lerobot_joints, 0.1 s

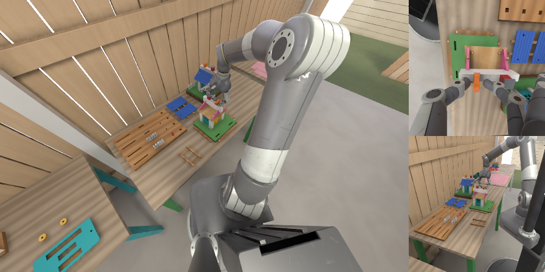R joints 33 25 32 101 -30 65 -48, 606 -63 232, 6 4 -100, 84 54 7, 26, tips 0 -26 176, 30 124 157, 0 24 178, -30 124 157. Torso joints 798. Base. Camera 8 143 813, 53 -11 -84, -20 -98 0
{"j1.pos": 33.2, "j2.pos": 25.0, "j3.pos": 31.8, "j4.pos": 100.6, "j5.pos": -30.3, "j6.pos": 64.6, "j7.pos": -47.8, "grip.pos": 17, "thumb_x.pos": 0.0, "thumb_y.pos": -26.0, "thumb_z.pos": 176.2, "index_x.pos": 30.3, "index_y.pos": 124.3, "index_z.pos": 157.4, "middle_x.pos": 0.0, "middle_y.pos": 23.5, "middle_z.pos": 177.6, "ring_x.pos": -30.3, "ring_y.pos": 124.1, "ring_z.pos": 157.3, "t1.pos": 798.0, "forward.pos": 0.0, "left.pos": 0.0, "turn_left.pos": 0.0}

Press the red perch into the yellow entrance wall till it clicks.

{"j1.pos": 33.5, "j2.pos": 23.3, "j3.pos": 32.2, "j4.pos": 99.5, "j5.pos": -29.8, "j6.pos": 67.7, "j7.pos": -49.3, "grip.pos": 19, "thumb_x.pos": 0.0, "thumb_y.pos": -26.7, "thumb_z.pos": 176.4, "index_x.pos": 30.3, "index_y.pos": 124.4, "index_z.pos": 157.6, "middle_x.pos": 0.0, "middle_y.pos": 24.3, "middle_z.pos": 177.8, "ring_x.pos": -30.3, "ring_y.pos": 124.8, "ring_z.pos": 157.2, "t1.pos": 798.1, "forward.pos": 0.0, "left.pos": 0.0, "turn_left.pos": 0.0}
